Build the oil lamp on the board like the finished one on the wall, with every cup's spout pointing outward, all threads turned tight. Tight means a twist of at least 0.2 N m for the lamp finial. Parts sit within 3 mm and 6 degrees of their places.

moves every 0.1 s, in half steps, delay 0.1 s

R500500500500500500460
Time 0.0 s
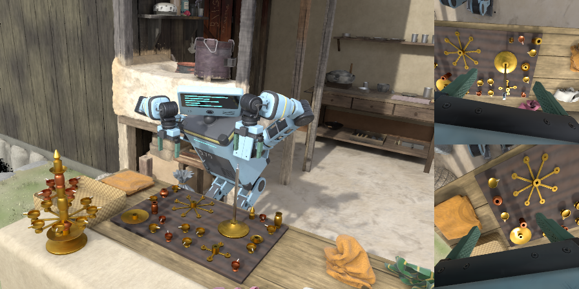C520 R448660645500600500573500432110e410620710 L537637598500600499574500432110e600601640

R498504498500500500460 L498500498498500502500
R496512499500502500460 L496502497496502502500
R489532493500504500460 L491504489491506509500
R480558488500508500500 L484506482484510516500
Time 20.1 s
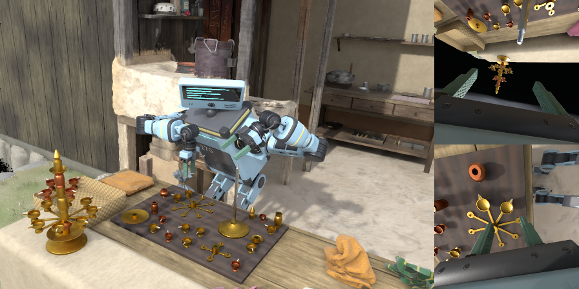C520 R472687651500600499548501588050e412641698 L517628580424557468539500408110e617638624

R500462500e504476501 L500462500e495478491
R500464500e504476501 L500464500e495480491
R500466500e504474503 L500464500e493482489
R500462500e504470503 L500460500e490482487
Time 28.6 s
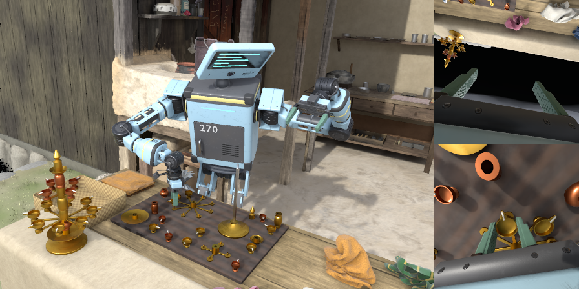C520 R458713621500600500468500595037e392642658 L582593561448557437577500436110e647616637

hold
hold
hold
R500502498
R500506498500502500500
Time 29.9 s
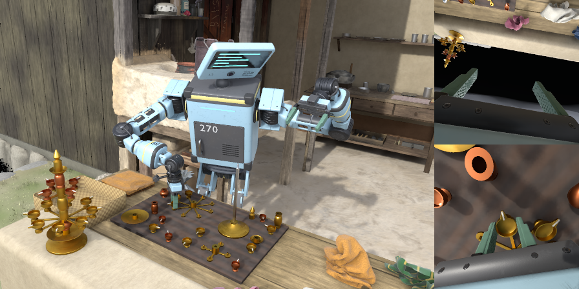C520 R458717621500600500469500595037e393643658 L582593561448557437577500436110e647616637

hold
R500500500498500500513
hold
hold
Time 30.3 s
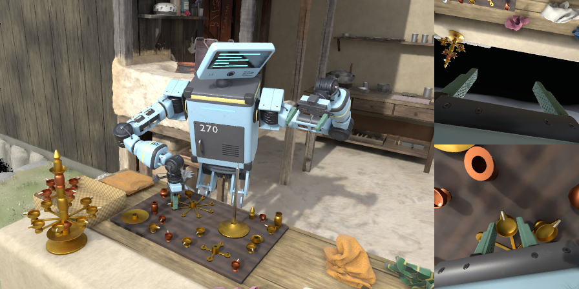C520 R458717621500600500469500595047e393643658 L582593561448557437577500436110e647616637

R498500500
R498494500
R500482500
R500462498500506500500
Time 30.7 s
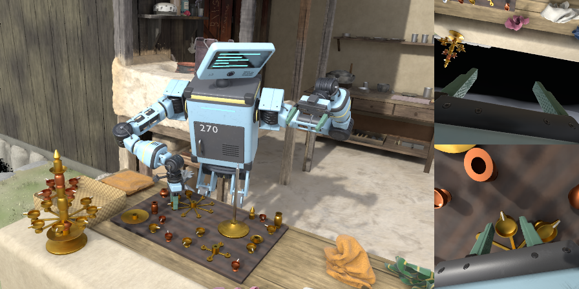C520 R457717621500600500469500595050e393643658 L582593561448557437577500436110e647616637

R497438492500516500500
R491436473500524500500
R481458444500532500500
R472482421500536500504
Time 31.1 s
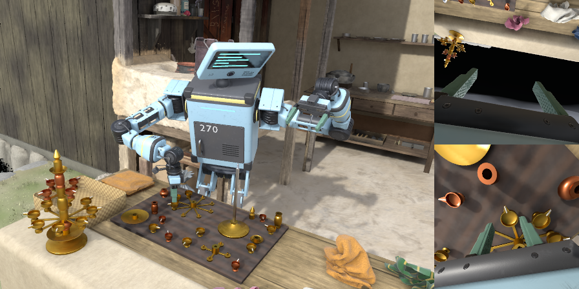C520 R456705619499600499479501598050e391638657 L582593561448557437577500436110e647616637

R469494409500538500500e517490476
R468500403500538500500e525490471
R468500401500538500500
R468500403498536500500
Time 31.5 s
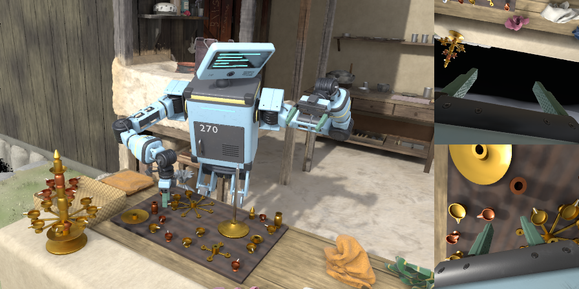C520 R449703600499600500508500600054e395636652 L582593561448557437577500436110e647616637

R466502405498536500500
R471512415498532500500
R478530436498526500500
R487540461498516500500
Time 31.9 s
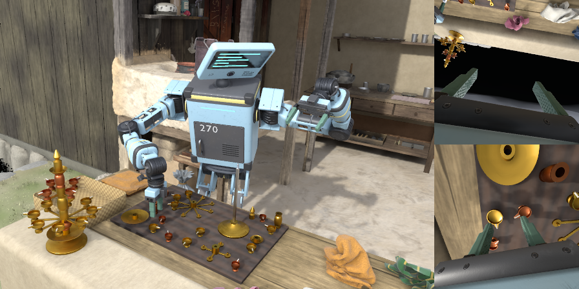C520 R442704579500600500534500594054e404636645 L582593561448557437577500436110e647616637

R494536483
R498522496
R500510500500500502500
hold
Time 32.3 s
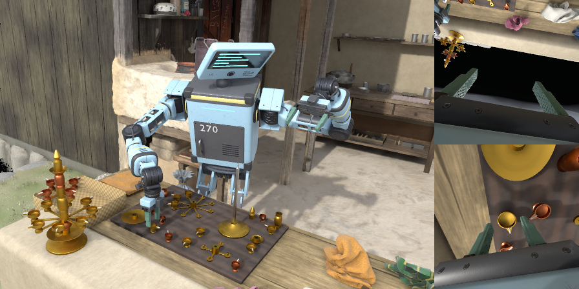C520 R440711574500600499541501591054e409640643 L582593561448557437577500436110e647616637

hold
hold
R500506500
R500514500
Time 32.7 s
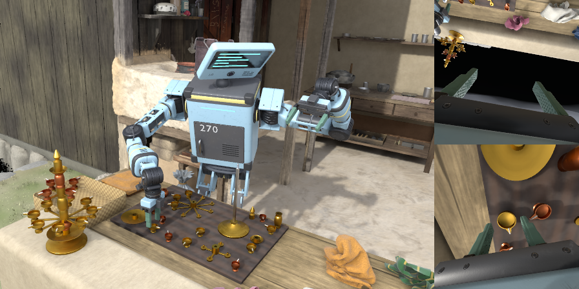C520 R440711574499600499541501591054e409640643 L582593561448557437577500436110e647616637

R500526500500498498500
R500534500
R500526500
R500514500
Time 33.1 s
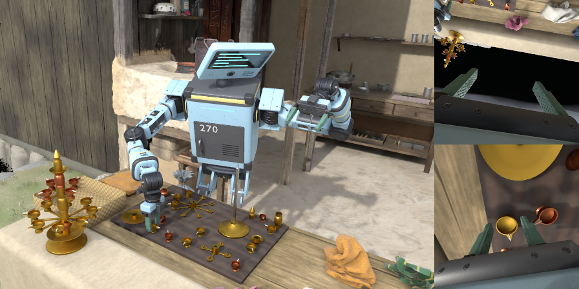C520 R440717574500600499540501592054e411642643 L582593561448557437577500436110e647616637

hold
hold
R500500500500500500460
R500500500500500500460
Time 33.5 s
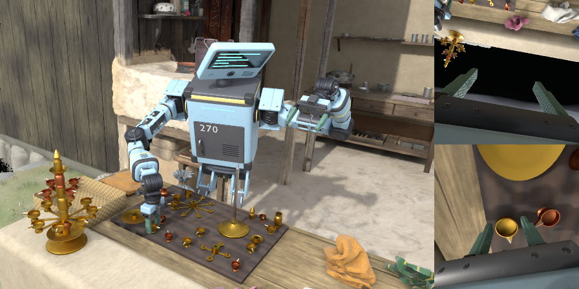C520 R440718574500600499540501592053e411643643 L582593561448557437577500436110e647616637

R500500500500500500460
R500500500500500500490
R500498500500500500490
R500492500500500500490e498488496
R502480500e494484497
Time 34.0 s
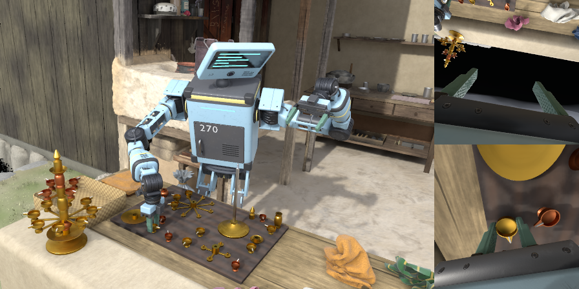C520 R440718574500600499540501592037e411643643 L582593561448557437577500436110e647616637

R506460503500496500500e486480500
R514446514500492500500
R530452533500486500500
R549472552502476500500
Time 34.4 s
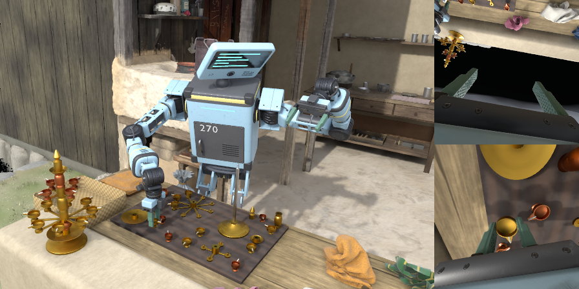C520 R442710575500600499537501593037e408639643 L582593561448557437577500436110e647616638

R560490565502470500500
R569498572500466500500
R572500574500464500500e496504502
R572500574502464500500e504502498
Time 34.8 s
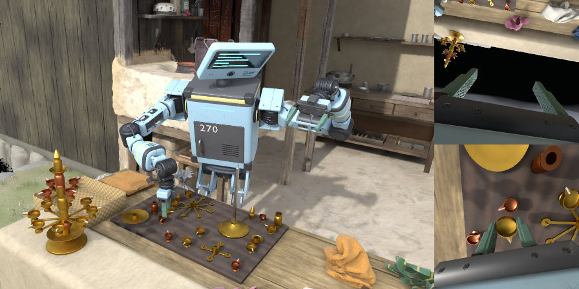C520 R455707589500600499517501599037e404639646 L582593561448557437577500436110e647616638

R572500574502466500500e511506495
R572500574500466500500
R570500574500466500500
R572500574502468500500
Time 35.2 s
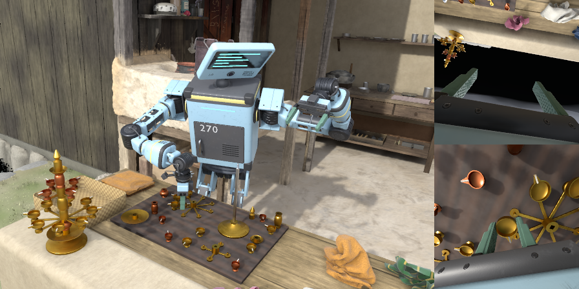C520 R471707605499600499490501599037e406640645 L582593561448557437577500436110e647616637

R571504572502474500500
R569510572500480500500
R569512572
R569516572
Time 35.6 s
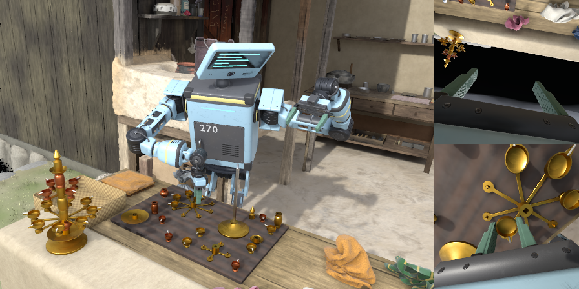C520 R487708621500600499470501595037e414644642 L582593561448557437577500436110e647616637

R562518565502500500500e551526492
R551520554
R532516532
R514512514
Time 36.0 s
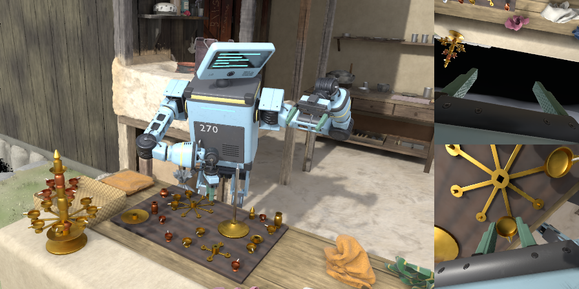C520 R501712634499600500469500595037e425650640 L582593561448557437577500436110e647616637

R504504503500500498500
hold
hold
hold
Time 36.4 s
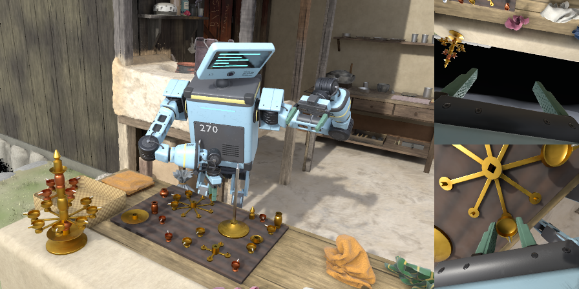C520 R503713637500600500468500595037e426652640 L582593561448557437577500436110e647616637

R498502498
R498506498500498502500
R498508500
R500508500
R500510500
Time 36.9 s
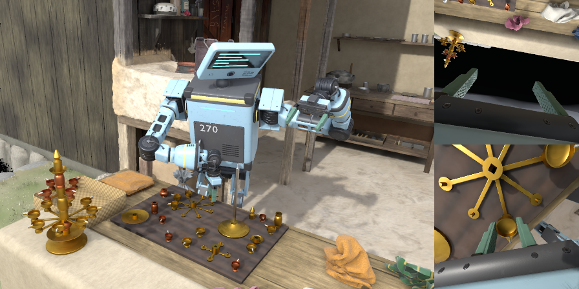C520 R502715636499600500468500595037e426652640 L582593561448557437577500436110e647616637

R500510500
R500508500
R500508500
R500506500
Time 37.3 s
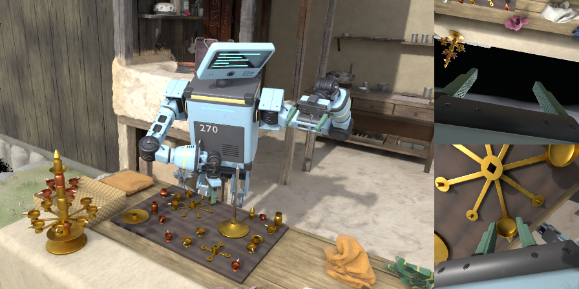C520 R502717636499600500468500595037e427653641 L582593561448557437577500436110e647616637

hold
R500502500
hold
hold
R500500500
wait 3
R500500500500500500513
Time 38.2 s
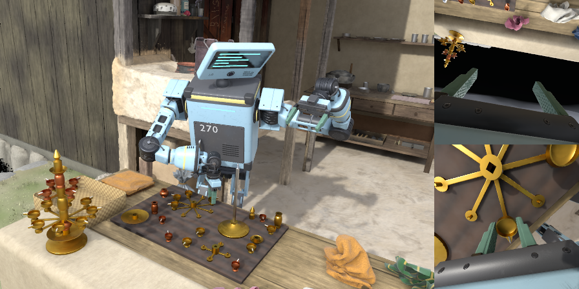C520 R502717636499600500468500595037e427653641 L582593561448557437577500436110e647616637

hold
hold
hold
R500498500
R500488500
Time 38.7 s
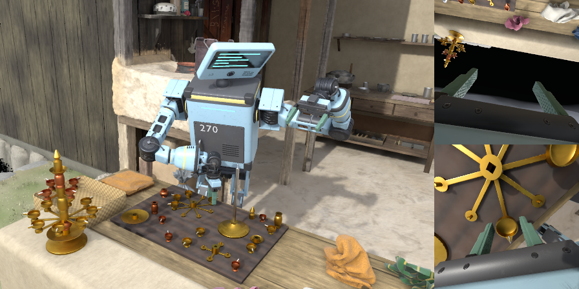C520 R502717636499600500468500595050e427653641 L582593561448557437577500436110e647616637

R500472498
R499448492500498500500
R495436478500492500500
R492448451500484500500
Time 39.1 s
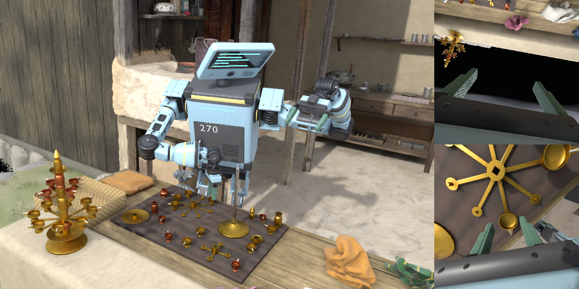C520 R502709635500600500466500594050e426651640 L582593561448557437577500436110e647616637

R487472423500474500504
R484488403500468500500
R483496393500464500500
R485500391500464500500
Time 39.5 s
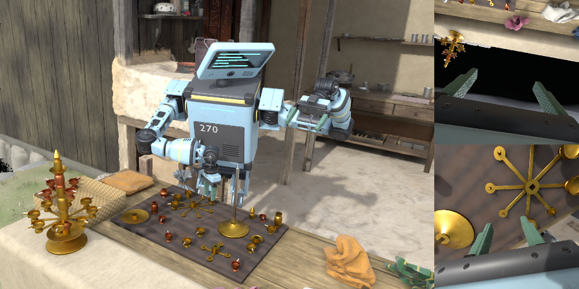C520 R499703617499600500448500585054e425642636 L582593561448557437577500436110e647616637

R485500391498464500500
R483502393498462500500
R483506393500462500500
R483514393500462500500
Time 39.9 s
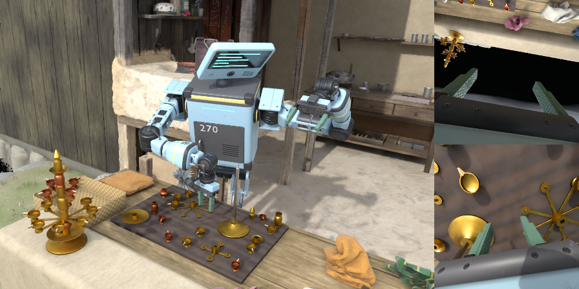C520 R494703593499600500426500567054e429637633 L582593561448557437577500436110e647616637

R486522399498466498500e553492487
R488528415498470500500
R490530437498478500500
R496526466498488500500
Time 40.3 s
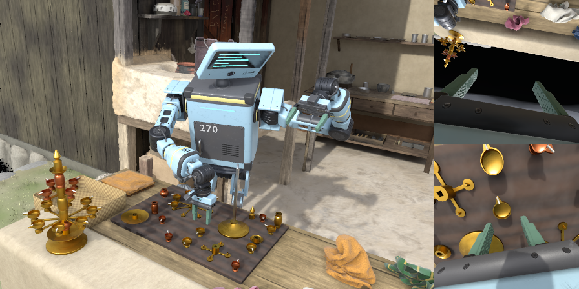C520 R491708573500600500412500548054e441636630 L582593561448557437577500436110e647616638

R499516488498494500500
R500508498
hold
R500502502
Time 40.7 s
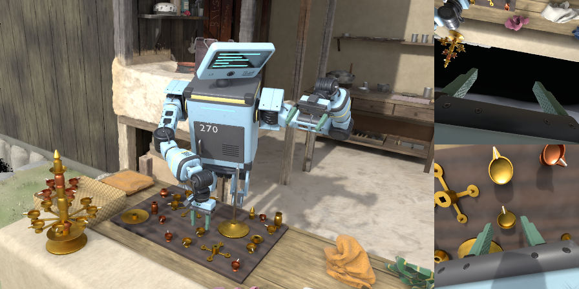C520 R490711570500600499410500544054e446637630 L582593561448557437577500436110e647616638

hold
R500504500
R500508500500502500500
R500516500
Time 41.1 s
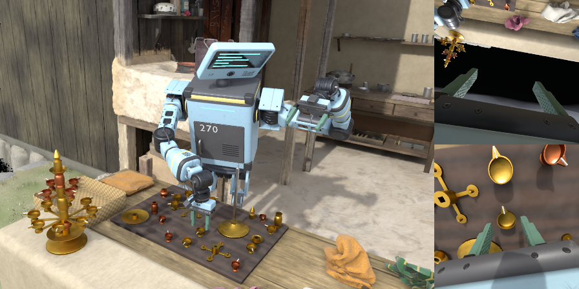C520 R490712570500600499410500544054e446638630 L582593561448557437577500436110e647616638

R500530500
R500534500500502502500
R500524500
R502510500500500500500
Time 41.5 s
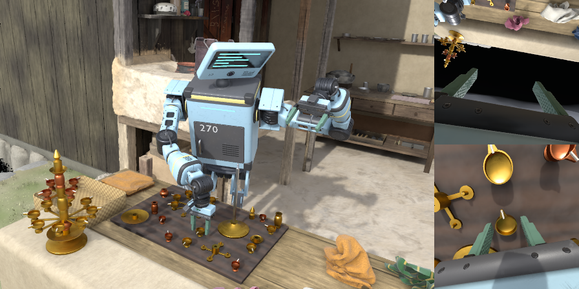C520 R490718570499600500411499545054e449641631 L582593561448557437577500436110e647616638

R500504500
hold
R500500500500500500460
R500500500500500500460
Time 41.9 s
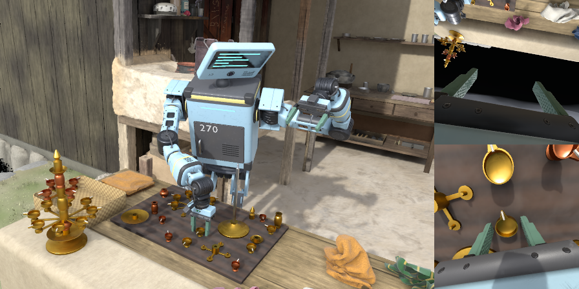C520 R490719570499600500411499545053e450641631 L582593561448557437577500436110e647616638

R500500500500500500460
R500500500500500500490
R500500500500500500490
R498494502500500500490
R497488506
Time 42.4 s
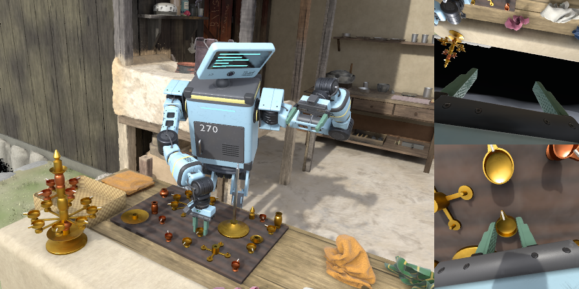C520 R490719570499600500411499545037e450641631 L582593561448557437577500436110e647616638

R485478524
R471472546
R458474568e397484511
R450482585
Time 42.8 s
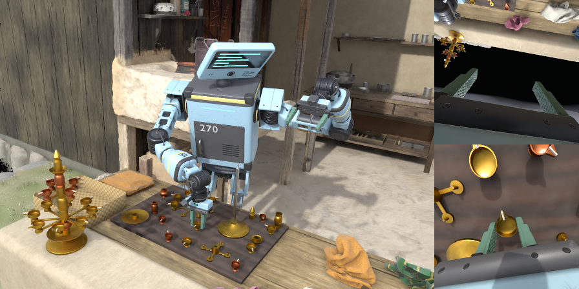C520 R486714577499600499411500545037e438640632 L582593561448557437577500436110e647616638

R447488591
R445494595
R448502589502498500500
R455508578
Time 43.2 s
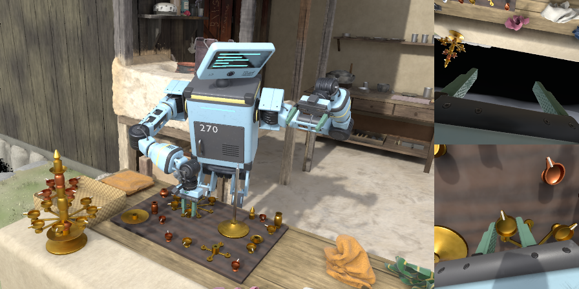C520 R475711597499600499411500545037e416638638 L582593561448557437577500436110e647616638

R469510556
R483508528
R493506511
hold
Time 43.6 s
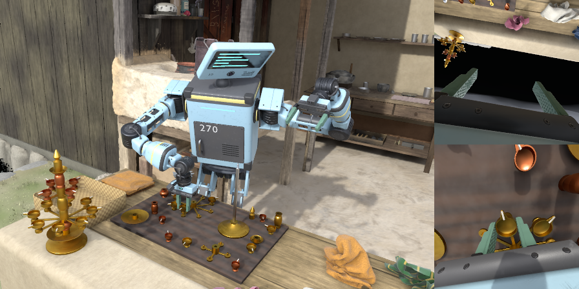C520 R469713608499600500410500544037e406639645 L582593561448557437577500436110e647616638

hold
hold
R500504500
R502508500
R502510500
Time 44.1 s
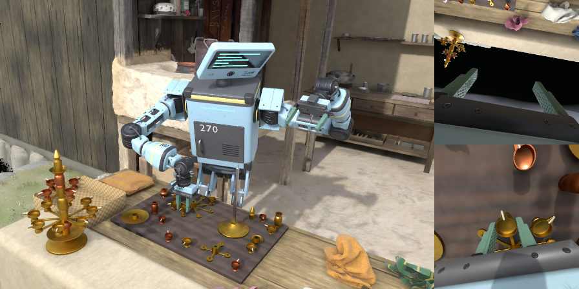C520 R469714608499600500410499544037e405639645 L582593561448557437577500436110e647616638

R500512498
R500512498
R500510500
R500506500
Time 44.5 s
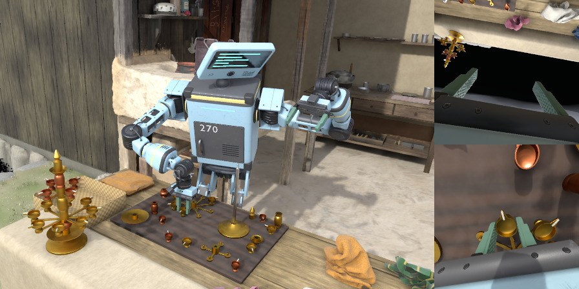C520 R469717608499600500410499544037e406641645 L582593561448557437577500436110e647616638

R500504500
hold
hold
R500500500500500500513
hold
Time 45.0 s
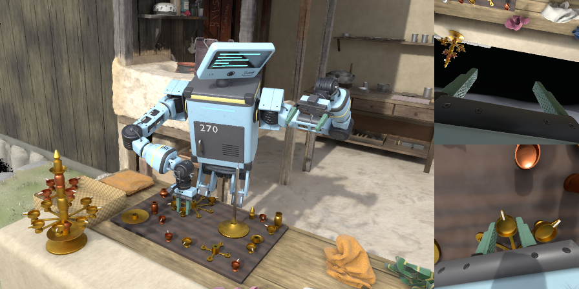C520 R469717608499600500410499544037e406641645 L582593561448557437577500436110e647616638

hold
hold
R500498500 L500502500500500500460
R500490500 L498510502502502498460
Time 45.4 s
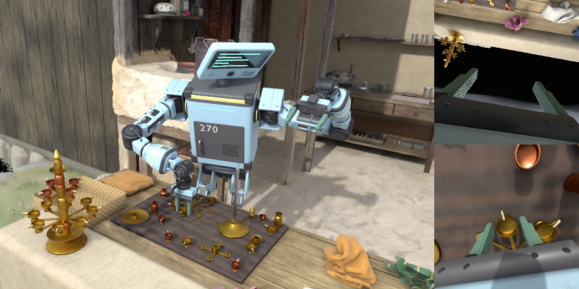C520 R469717608499600500410499544050e406641645 L582593561448557437577500436110e647616638

R498476500 L497524504506504497460
R494450501e484468498 L493552509509510493460
R488422501e477454497 L490580513512514486472
R484404504e472448501 L486596516516516484500
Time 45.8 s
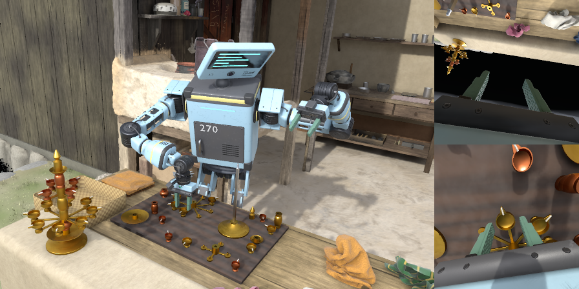C520 R469709608499600500410500544050e405638645 L581601563447563443574500432060e648615640

R480398504e470446506 L484606518518518484500
R476394505e471444508 L484608520520520481500
R474398505e471446510 L486608520518520480500
R472404505e471448514 L486608518516518480500
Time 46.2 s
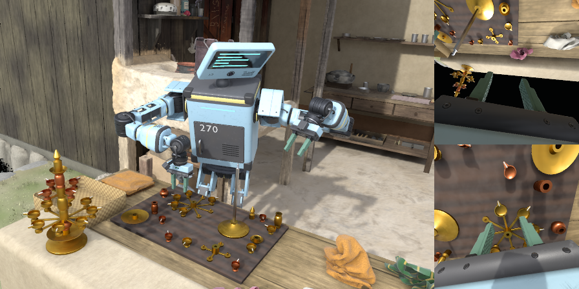C520 R464686609499600499410500544050e398626646 L577625567450576459563500423054e649616643

R463414507 L488606518515518478500
R441440511 L488606518515520478500
R419470516 L486606518513520478500
R404488520 L486606518513518476500
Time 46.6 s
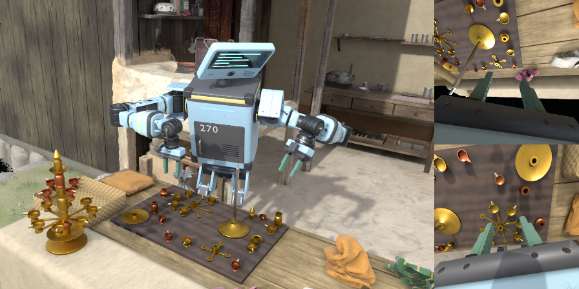C520 R453670611499600499410500544050e391616651 L575649570459588475551500414054e646624639

R396498521 L488604518513518476500
R394500521 L490604515511518476500
R394500521e452490585 L490604515509520477500
R396500521500500500500e460488584 L488604518509520477500
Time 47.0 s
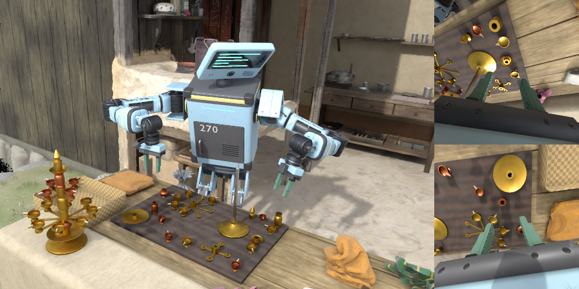C520 R431669616500600500410500544050e378615669 L572672574473596489538500408054e641635634

R396500521 L490604515509518475500
R394502521 L490604515507518475500
R394502521 L490602513505518475500
R394500521 L491594511504516479500
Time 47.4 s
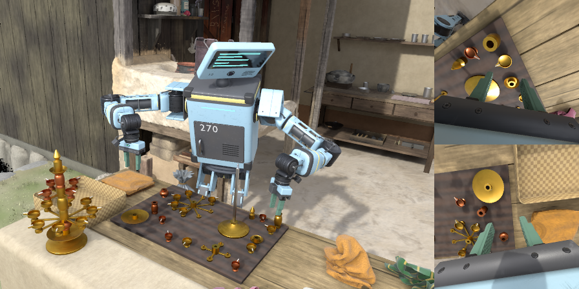C520 R407669622500600500410500544050e371614687 L570696578490599498524500403054e634645630

R396500521 L493580509504512483500
R404500520 L497552506
R417500516 L498526502500502496500
R447498511 L502510500
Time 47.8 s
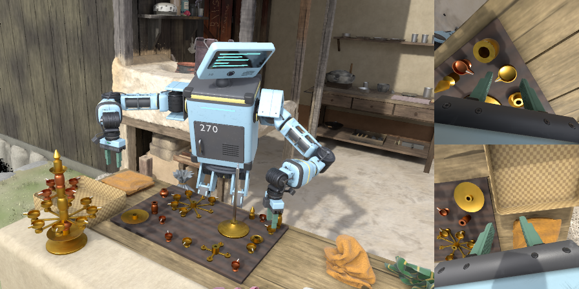C520 R385669627500600500410500545050e368614700 L569710579500600500517500402054e627653629

R472500505500502500500
R490500501 L500500500
hold
L500500500
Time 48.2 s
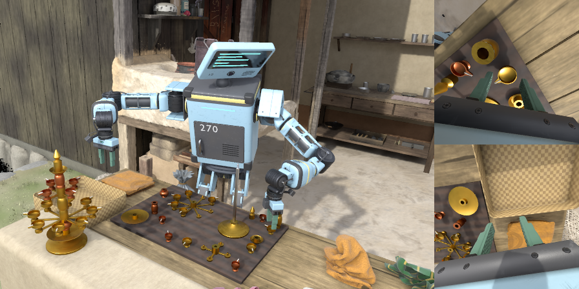C520 R380669628500600500411500545050e368613704 L568711579501600500517499401054e627653629

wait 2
L502506500
L502516498
L502528498502502502500
L502532498
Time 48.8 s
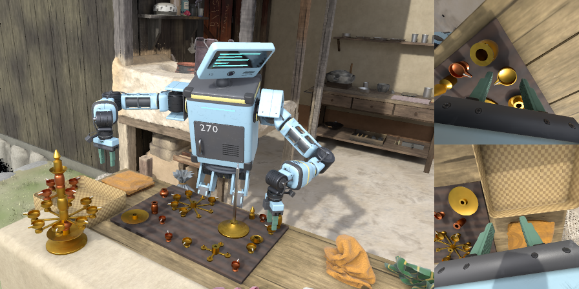C520 R380669628500600500411500545050e368613704 L569713579501600500517500401054e627654629

L500524500500500500500
L498512500
L500506500
hold
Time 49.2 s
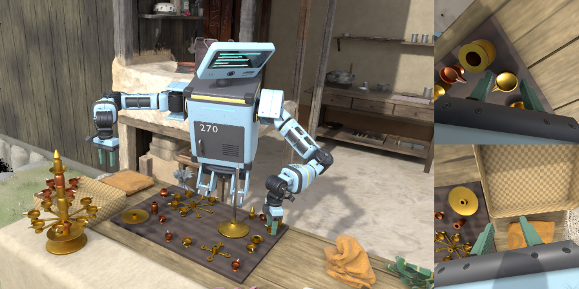C520 R380669628500600500411500545050e368613704 L569718579500600500516500401054e626656630

hold
L500500500500500500460
L500500500500500500460
L500500500500500500460
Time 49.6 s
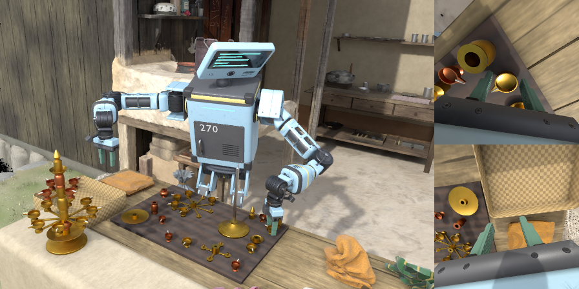C520 R380669628500600500411500545050e368613704 L569718579500600500516500401053e626656630

L500500500500500500461
L500496502
L498488502500502500500
L491478509500506500500
